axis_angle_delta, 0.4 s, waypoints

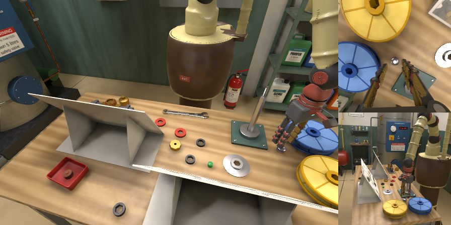R 355 504 61, -1 0 -100, 71 -71 0, 46. Camera 929 341 580, -64 -39 -66, -50 87 -3

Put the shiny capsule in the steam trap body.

position: 0.3 0.3 -0.2; rotation: 0.96 -0.29 -0.03 0.4; gripper: 5.0
